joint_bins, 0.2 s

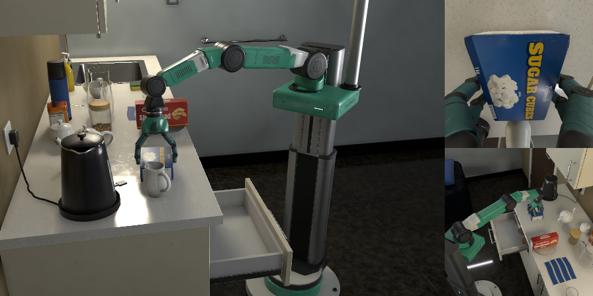R joints 26 74 36 12 66 -161, 710 -265 954, 16 13 -98, -65 76 0, 106, tips 18 -61 147, 18 61 147, -18 60 147, -18 -61 147. Torso joints 909. Camera 1835 705 1654, -77 -48 -41, -53 85 1

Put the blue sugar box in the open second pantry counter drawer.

128 124 129 128 130 128 184 128 128 128 128 128 128 128 128 128 128 128 128 128
